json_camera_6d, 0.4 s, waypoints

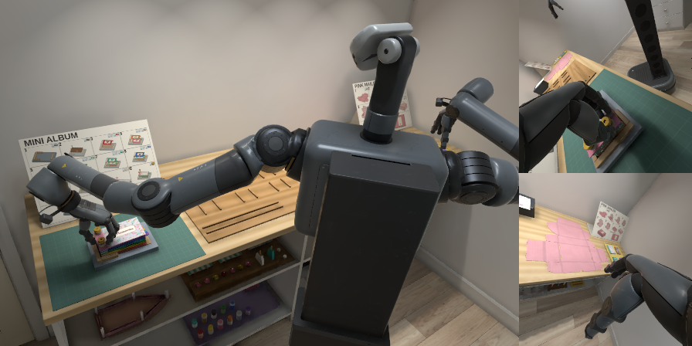R 617 -121 1246, -7 85 52, 21 -50 84, 96, tips 17 -13 122, 29 106 123, 6 107 125, -18 107 121. L -467 195 1075, -7 84 53, -95 10 -28, 25, tips 17 -26 124, 25 -67 125, 6 -68 124, -13 -40 62. Base. Camera 847, 7 -85 -52
{"right": {"position": [0.617, -0.121, 1.246], "rotation": [-0.974, -0.171, 0.147, 0.214, -0.501, 0.839], "gripper": 0.096, "thumb": [0.017, -0.013, 0.122], "index": [0.029, 0.106, 0.123], "middle": [0.006, 0.107, 0.125], "ring": [-0.018, 0.107, 0.121]}, "left": {"position": [-0.467, 0.195, 1.075], "rotation": [0.291, 0.529, -0.797, -0.954, 0.099, -0.283], "gripper": 0.025, "thumb": [0.017, -0.026, 0.124], "index": [0.025, -0.067, 0.125], "middle": [0.006, -0.068, 0.124], "ring": [-0.013, -0.040, 0.062]}, "base": [0.000, 0.000, 0.000]}

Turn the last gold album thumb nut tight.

{"right": {"position": [0.617, -0.121, 1.246], "rotation": [-0.974, -0.171, 0.147, 0.214, -0.501, 0.839], "gripper": 0.096, "thumb": [0.017, -0.013, 0.122], "index": [0.029, 0.106, 0.124], "middle": [0.006, 0.107, 0.125], "ring": [-0.018, 0.107, 0.121]}, "left": {"position": [-0.467, 0.193, 1.079], "rotation": [0.798, 0.368, -0.478, -0.598, 0.385, -0.703], "gripper": 0.025, "thumb": [0.017, -0.026, 0.124], "index": [0.025, -0.067, 0.125], "middle": [0.006, -0.067, 0.124], "ring": [-0.013, -0.040, 0.066]}, "base": [0.000, 0.000, 0.000]}
